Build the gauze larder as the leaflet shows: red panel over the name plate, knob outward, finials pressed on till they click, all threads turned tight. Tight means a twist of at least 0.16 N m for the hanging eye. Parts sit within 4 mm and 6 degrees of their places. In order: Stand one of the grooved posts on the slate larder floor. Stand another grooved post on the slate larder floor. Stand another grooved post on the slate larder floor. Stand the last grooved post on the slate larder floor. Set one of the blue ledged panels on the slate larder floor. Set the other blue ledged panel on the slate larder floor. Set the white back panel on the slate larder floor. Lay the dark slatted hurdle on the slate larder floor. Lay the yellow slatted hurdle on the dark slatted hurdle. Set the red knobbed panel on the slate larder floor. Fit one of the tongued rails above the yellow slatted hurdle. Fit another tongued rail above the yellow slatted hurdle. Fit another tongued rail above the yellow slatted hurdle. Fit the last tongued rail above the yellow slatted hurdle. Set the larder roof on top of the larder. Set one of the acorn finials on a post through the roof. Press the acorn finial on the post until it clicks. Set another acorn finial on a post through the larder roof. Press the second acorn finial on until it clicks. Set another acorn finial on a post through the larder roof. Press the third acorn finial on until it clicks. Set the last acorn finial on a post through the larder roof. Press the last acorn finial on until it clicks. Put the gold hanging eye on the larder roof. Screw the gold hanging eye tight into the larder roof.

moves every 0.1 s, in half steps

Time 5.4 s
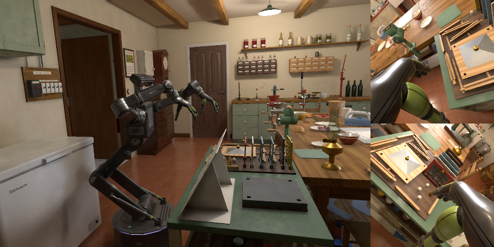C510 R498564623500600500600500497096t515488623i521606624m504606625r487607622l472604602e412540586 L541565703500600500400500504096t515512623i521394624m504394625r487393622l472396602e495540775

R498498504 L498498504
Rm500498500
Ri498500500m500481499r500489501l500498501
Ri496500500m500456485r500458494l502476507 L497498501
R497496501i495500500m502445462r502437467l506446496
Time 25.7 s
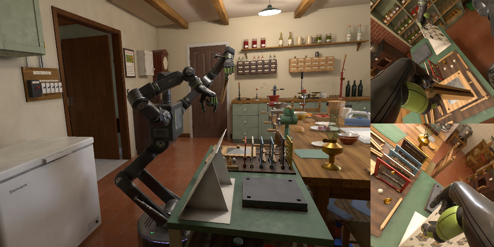C510 R530548580500600500597500476021t515521624i515572625m506543574r490540566l479539560e439528566 L574507702500600500525500597009t515469624i515435625m507456569r490459562l479460556e543513753

L498500504
hold
hold
hold
hold
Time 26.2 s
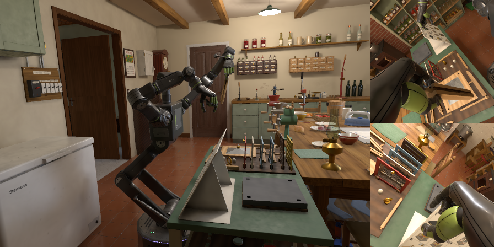C510 R530548580500600500597500476021t515521624i515572625m506543574r490540566l479539560e439528566 L575507702500600500525500597009t515469624i515435625m507456569r490459562l479460556e543513753

B501496497
B503489492
B505481487
B507473482
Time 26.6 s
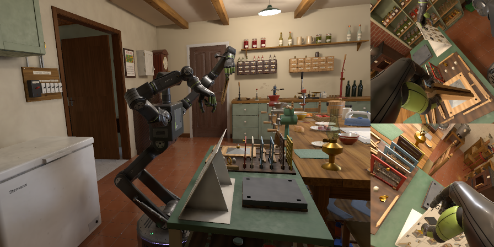C510 R528547576500600500597500474021t515521624i515572625m506543574r490540566l479539560e436528563 L575507697500600499527501596009t515469624i515435625m507456569r490459562l479460556e544513747

B508466476
B510459471
B511454468
B512448464
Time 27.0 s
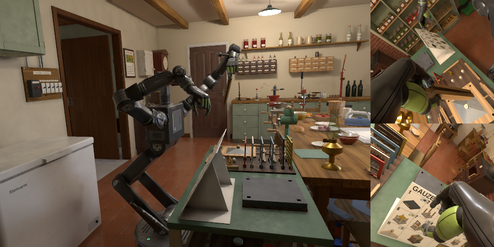C510 R517548549500600500594500465021t515521624i515572625m506543574r490540566l479539560e425528548 L574507665500600500536500593009t515469624i515435625m507456569r490459562l479460556e548513723

B513444461
B514440458
B514438457
B514436455
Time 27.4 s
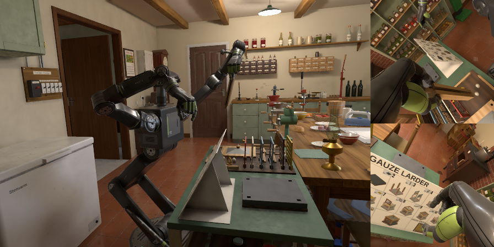C510 R500548521500600500589500455021t515521624i515572625m506543574r490540566l479539560e407528527 L570507629500600500546500589009t515469624i515435625m507456569r490459562l479460556e551513686

B515436455
B515436455
B514438457
B514440458
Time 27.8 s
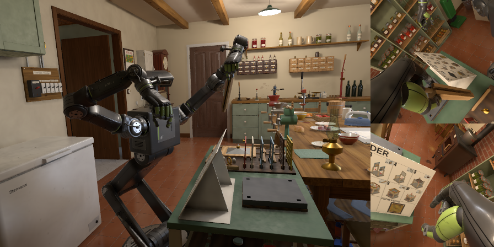C510 R473548485500600500582500442021t515521624i515572625m506543574r490540566l479539560e385528508 L558507582500600500559500581009t515469624i515435625m507456569r490459562l479460556e548513647

B513443460
B512447463
B511452467
B510459471
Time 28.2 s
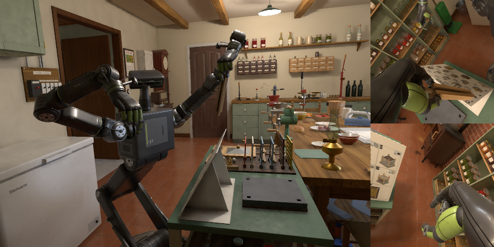C510 R450548463501600500575500434021t515521624i515572625m506543574r490540566l479539560e364528494 L545507550500600500567500574009t515469624i515435625m507456569r490459562l479460556e542513614

B509465475
B507473481
B505480486
B503488492
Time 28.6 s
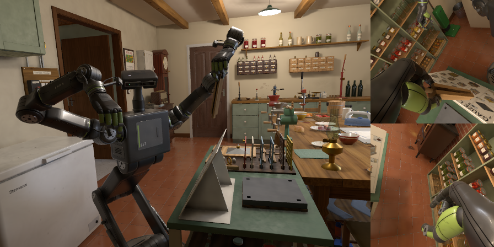C510 R438548452500600500571500430021t515521624i515572625m506543574r490540566l479539560e353527488 L538507534500600500571500570009t515469624i515435625m507456569r490459562l479460556e537513597

hold
hold
L504500505 B500500500
L512510499498498499500
